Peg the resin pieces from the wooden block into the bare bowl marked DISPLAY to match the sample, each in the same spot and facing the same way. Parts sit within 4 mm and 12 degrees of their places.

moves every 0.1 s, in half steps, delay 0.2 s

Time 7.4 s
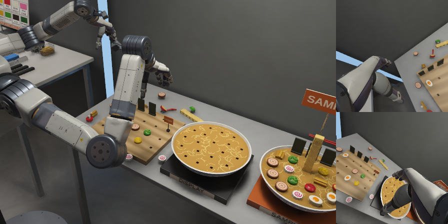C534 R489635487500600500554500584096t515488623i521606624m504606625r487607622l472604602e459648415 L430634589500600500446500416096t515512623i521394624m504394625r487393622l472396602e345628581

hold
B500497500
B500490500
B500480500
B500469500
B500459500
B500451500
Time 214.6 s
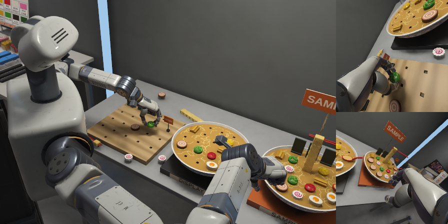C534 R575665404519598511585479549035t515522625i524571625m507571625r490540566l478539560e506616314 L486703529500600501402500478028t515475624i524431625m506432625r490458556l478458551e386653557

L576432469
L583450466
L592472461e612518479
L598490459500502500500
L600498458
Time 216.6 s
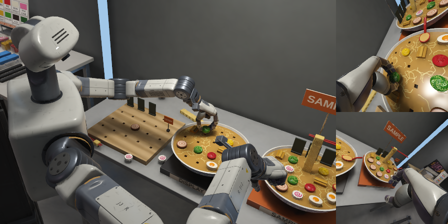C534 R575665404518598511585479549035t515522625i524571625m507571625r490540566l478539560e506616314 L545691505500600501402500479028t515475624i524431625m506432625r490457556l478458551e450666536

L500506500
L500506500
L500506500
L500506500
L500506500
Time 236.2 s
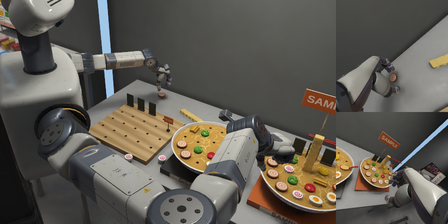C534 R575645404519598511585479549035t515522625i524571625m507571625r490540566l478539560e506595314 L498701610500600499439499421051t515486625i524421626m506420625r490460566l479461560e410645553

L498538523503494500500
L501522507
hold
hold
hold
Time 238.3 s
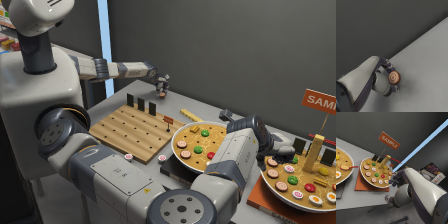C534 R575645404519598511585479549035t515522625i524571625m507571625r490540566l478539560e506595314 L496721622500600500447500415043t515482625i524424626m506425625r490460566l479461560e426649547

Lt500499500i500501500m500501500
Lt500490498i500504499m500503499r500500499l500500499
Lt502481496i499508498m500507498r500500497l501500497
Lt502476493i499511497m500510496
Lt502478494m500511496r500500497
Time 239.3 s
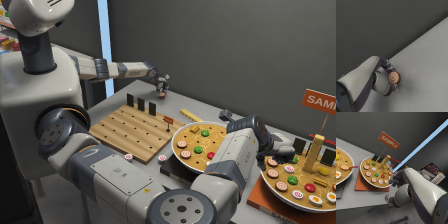C534 R575645404519598511585479549035t515522625i524571625m507571625r490540566l478539560e506595314 L496721622500600500447500415035t515479624i524428625m506429625r490460561l479461555e426649547

hold
Lr500499498l500499498
L500490500
L500472500
L503454485500504500500r499499499l500499499
L508440460500510500500
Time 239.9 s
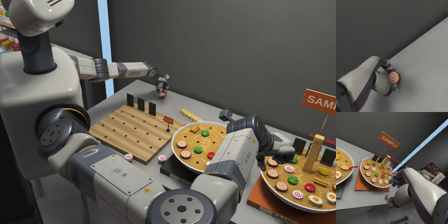C534 R575645404519598511585479549035t515522625i524571625m507571625r490540566l478539560e506595314 L497721622500600500447500415035t516479624i523428625m505429625r491460557l479460552e425649547

L514432437500514500500e434486523
L516430425499516498500t501477494r500498499l500499499e440480521
L517430419497518500500
L517430416498520501500
L519432415498522501500
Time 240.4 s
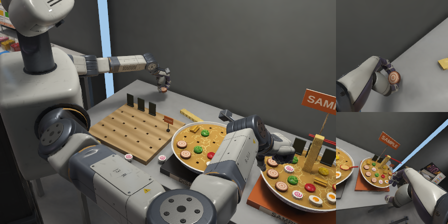C534 R575645404518598511585479549035t515522625i524571625m507571625r490540566l478539560e506595314 L499707613500600501441501419035t516479624i523428625m505429625r490459557l478459551e411646552

L520436411497522500500
L522444407497524500500
L523454401498526501500
L523466399500528500500
L523480396500530500500
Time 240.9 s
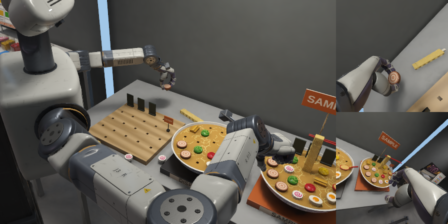C534 R575645404518598511585479549035t515522625i524571625m507571625r490540566l478539560e506595314 L504689588500600500426500433035t515479624i523428625m505429625r490457556l478458550e404642555

L525492395498530501500e507502499
L524496393497532500500
L524498393497532500500
L524500393498532501500
L525500392500530500500
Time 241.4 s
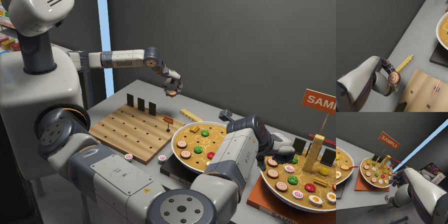C534 R575645404518598511585479549035t515522625i524571625m507571625r490540566l478539560e506595314 L510683561500600500411500455035t515479624i523428625m505429625r490457556l478458550e405643555

L525502395500528500500
L524504393500526500500
L524504393499526498500
L524504390497526500500
L525504395498524501500
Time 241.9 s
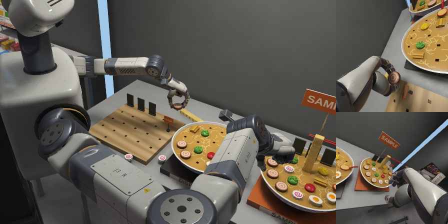C534 R575645404519598511585479549035t515522625i524571625m507571625r490540566l478539560e506595314 L516684533500600501402500480035t515479624i523428625m505429625r490457556l478458550e413648551

L525508397500522500500
L523510401500520500500e548518474
L515520426500514500500
L507532461500508500500
L501532486
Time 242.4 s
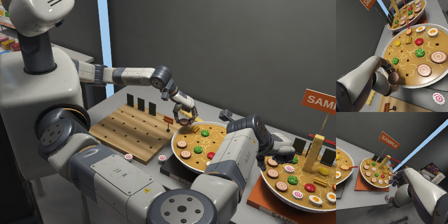C534 R575645404519598511585479549035t515522625i524571625m507571625r490540566l478539560e506595314 L522686506500600500400500501035t515479624i523428625m505429625r490457556l478458550e426654544

hold
L501504502
hold
hold
hold
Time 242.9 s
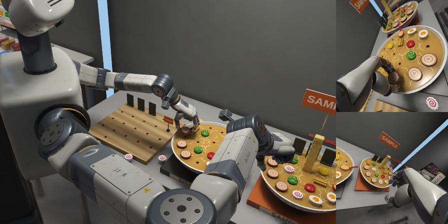C534 R575645404519598511585479549035t515522625i524571625m507571625r490540566l478539560e506595314 L523691500500600500400500505035t515479624i523428625m505429625r490457556l478458550e428657542

L498504501
L500506500
L500508500502500499500
L502508499
L500508500
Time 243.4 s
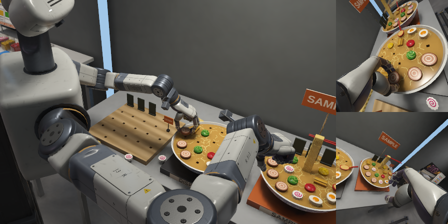C534 R575645404519598511585479549035t515522625i524571625m507571625r490540566l478539560e506595314 L523692500500600500400500505035t515479624i523428625m505429625r490457556l478458550e427657542

L500506500
L500506500
L500506500
L499506498
L499506498
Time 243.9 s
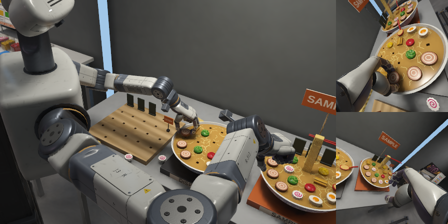C534 R575645404519598511585479549035t515522625i524571625m507571625r490540566l478539560e506595314 L523693500500600501400500505035t515479624i523428625m505429625r490457556l478458550e427658541

L500508500
L500510500
L500510500
L500510500
L500508500
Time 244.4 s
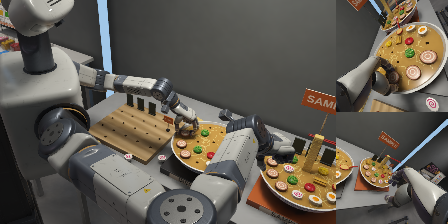C534 R575645404519598511585479549035t515522625i524571625m507571625r490540566l478539560e506595314 L523695500500600501400500505035t515479624i523428625m505429625r490457556l478458550e427658541

L500508500
L501506502
hold
hold
Lt500477494m501511496
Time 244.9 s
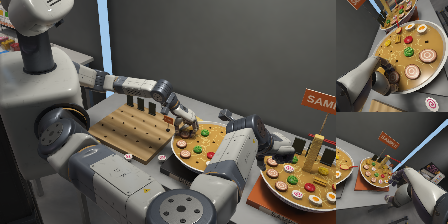C534 R575645404519598511585479549035t515522625i524571625m507571625r490540566l478539560e506595314 L523697500500600500400500505035t515479624i523428625m505429625r490457556l478458550e426659541

hold
L501500502
hold
hold
hold
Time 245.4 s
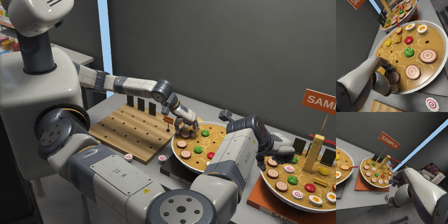C534 R575645404519598511585479549035t515522625i524571625m507571625r490540566l478539560e506595314 L523697500500600501400500505035t514479624i524429625m507429625r490457556l478458550e426659541

L500502500t501479495i499511498m500510497
Lt500491498i499505499m500505499
Lt500501500i500499500m500499500
Lt500503500i500497500m500498500
Lt500504500i500495500m500495500
Lt500507500i500493500m500493500r500502502l500501501
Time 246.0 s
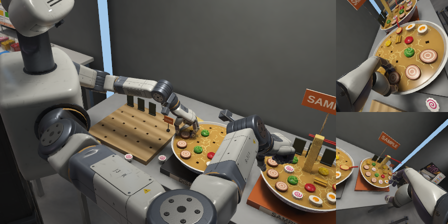C534 R575645404519598511585479549035t515522625i524571625m507571625r490540566l478539560e506595314 L523697500500600501400500505036t514479624i524428625m507428625r490457556l478458550e426659541

Lt501507500i500492500m500493500r500502506l501502505
Lt501506500i500493500m500496500r500500505l500502504
Lt501507500m499498500r500501504l500500505
Lr500500502l500501504
Lt501507501r500500502
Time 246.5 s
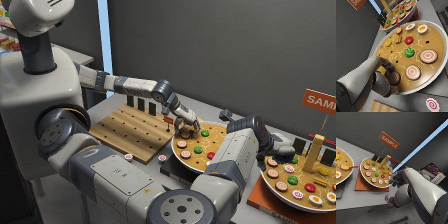C534 R575645404518598511585479549035t515522625i524571625m507571625r490540566l478539560e506595314 L524697500500600501400500505049t515483624i524419625m507420625r490459560l478460554e426659541

Li500502500r500500502l501501503
L498500501t500507501r500500502
L497490500t500507500i500503500r500500502
L496474501t500508500m500501500r500500502
L480464498500506500500
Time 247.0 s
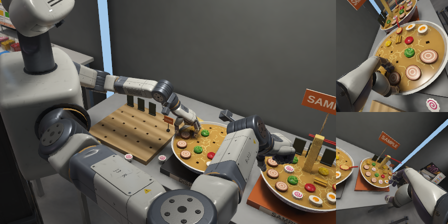C534 R575645404518598511585479549035t515522625i524571625m507571625r490540566l478539560e506595314 L524697500500600501400500505050t516484625i524419625m506420625r490459564l479461559e427659541

L457464494500516500500t499502500r500501501
L431472489500526500500t500496500
L415482487500534500500t500495500
L411490485500538500500
L413496485498540501500
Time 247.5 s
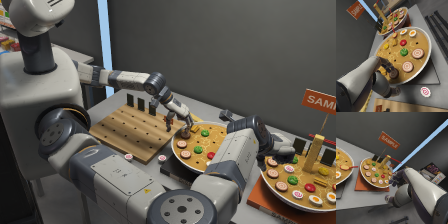C534 R575645404518598511585479549035t515522625i524571625m507571625r490540566l478539560e506595314 L513689499501600501402500518054t515489625i524420625m506420625r490460566l479461559e421655545

L425498487498540501500
L430500487498540501500
L434502489498540501500
L434506489498540501500
L434518489498540501500
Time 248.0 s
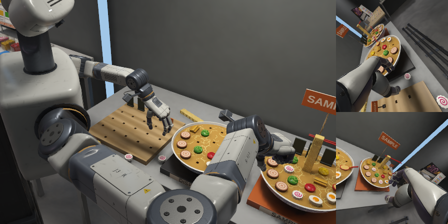C534 R575645404518598511585479549035t515522625i524571625m507571625r490540566l478539560e506595314 L492688495501600501414500551052t515487625i524420625m506420625r490460566l479461559e405647552

L434530489498540501500
L434542489500540500500
L434550489500538500500
L434556489498538501500
L436558491500538503500
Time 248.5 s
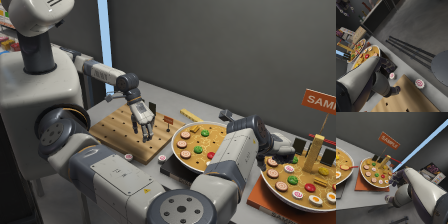C534 R575645404519598511585479549035t515522625i524571625m507571625r490540566l478539560e506595314 L475695492501600500438500578052t515487625i524420625m506421625r490460566l479461559e393641555

L452558492501528502500
L473554496500516500500
L490538498
L497516500500502500500
L500504500
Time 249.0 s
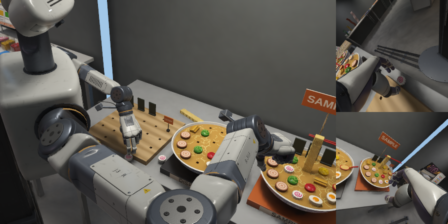C534 R575645404519598511585479549035t515522625i524571625m507571625r490540566l478539560e506595314 L463710490500600500458500591052t515487625i524420625m506421625r490460566l479461559e388642554

L500500500
hold
Lt500495500i500504500m500504500
hold
Lt499500500i500501500m501500500
Lt500494499i500503499m500503499
L500504500t500499500i500501500m500501500
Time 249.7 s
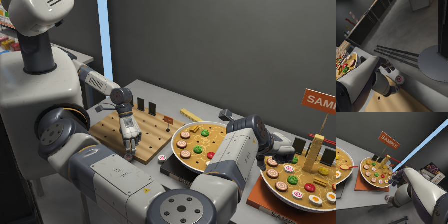C534 R575645404519598511585479549035t515522625i524571625m507571625r490540566l478539560e506595314 L463711490500600500459500591046t516484625i524423625m506423625r490460566l479461559e388642554

L503520500t500491499i500504500m500505500r500500499l500499499
L503534500t500501501i500500501m500500501l500500499
L502538499t500501500r500500501l500500501
L500534500m500498500r500500501l500500501
L500530500
L500524500
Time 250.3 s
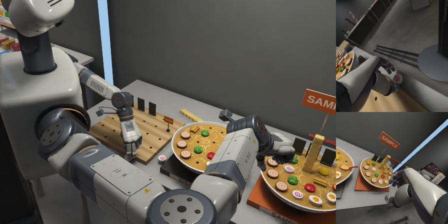C534 R575645404519598511585479549035t515522625i524571625m507571625r490540566l478539560e506595314 L463716490500600500459500591040t515480625i524425626m506426625r490460565l479461559e388645553

L498518501
hold
hold
hold
L498512501496494501500
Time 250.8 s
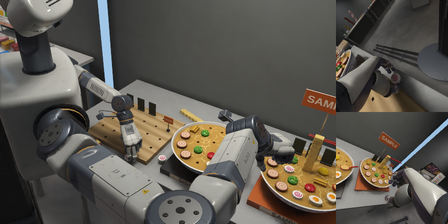C534 R575644404519598511585478549035t515522625i524571625m507571625r490540566l478539560e506595314 L464719490500600501458499591042t515482624i524425626m506425625r490460566l478461560e389647552

L498508501496484501500t499500501
L498502501496474501500
L498498501494470499500
L497502500494474499500
L497510500497480500500t502500501
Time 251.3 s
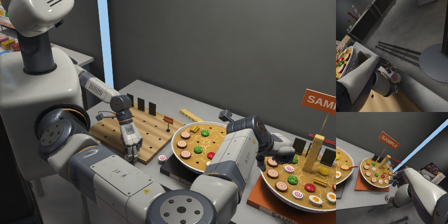C534 R575645404518598511585479549035t515522625i524571625m507571625r490540566l478539560e506595314 L464719490499600501449499586041t513481624i524425626m506424625r490460566l478461560e387646552

L497520500500488500500t502501501e496502498
L497530500t504501501
L497532503
L495532504t506500501
Lt507500501
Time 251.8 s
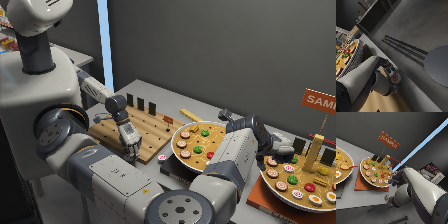C534 R574644404519598511585478549035t515522625i524571625m507571625r490540566l478539560e506595314 L464719490500600500437500578043t511482624i524425626m506424625r490460566l478461560e385645552

Lt508500501
hold
L495524504t508500501
L495510504t508500501
L495494504t509500501
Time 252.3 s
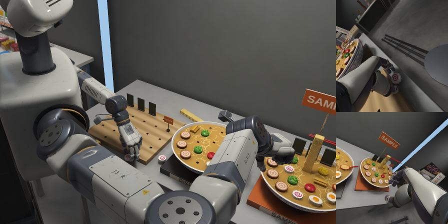C534 R574645404519598511585478549035t515522625i524571625m507571625r490540566l478539560e506595314 L464719490500600502437499577042t513482624i524425626m506424625r490460566l478461560e385646552

L496480501
L499474498494494499500t498500499
L500484497496486498500t495500499
L500494497497478500500t494500499
L501500502497476500500
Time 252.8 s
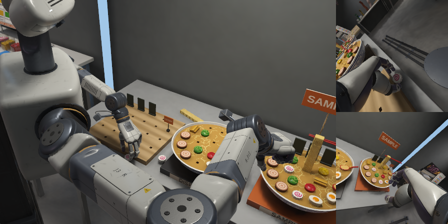C534 R575644404519598511585479549035t515522625i524571625m507571625r490540566l478539560e506595314 L463716491499600498435501576042t519481625i524425626m506424625r490460566l478461560e384643553

L501500502497482500500
L500500500
L500500500500498500500
hold
hold
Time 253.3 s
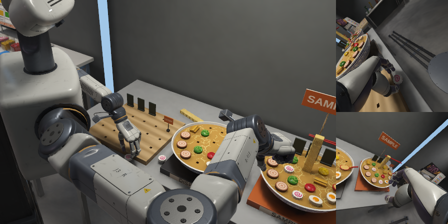C534 R575645404519598511585479549035t515522625i524571625m507571625r490540566l478539560e506595314 L463716491500600496425502566042t515481624i524425626m506424625r490460566l478461560e381643552

L500512500504498502500
L499524498508496501500
L497528497
L499524498
L500516500
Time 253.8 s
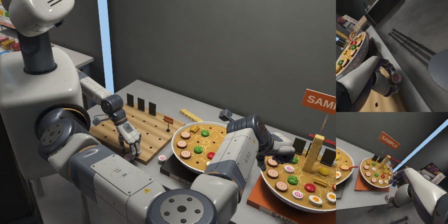C534 R575645404519598511585479549035t515522625i524571625m507571625r490540566l478539560e506595314 L463718491499600499424500565042t515481624i524425626m506424625r490460566l478461560e381645551

hold
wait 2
Lt500495500i500506499m500505500
hold
Li500506500m500505500
Lt500496500i500504500m500505500
